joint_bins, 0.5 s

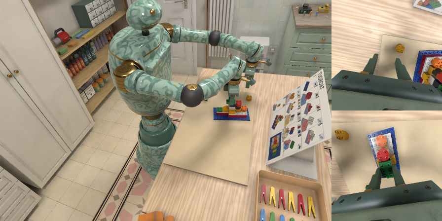R joints 93 11 -90 79 120 -107 90, 511 -18 115, 0 0 -100, 21 -98 0, 30. L joints 82 25 -72 71 112 -118 -102, 583 178 97, 1 0 -100, -6 -100 0, 48. Torso joints 324. Base. Camera 559 -859 834, -34 65 -68, 93 36 -13

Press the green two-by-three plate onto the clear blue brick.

134 130 128 135 134 125 133 108 128 129 128 132 129 128 130 111 128 128 128 128
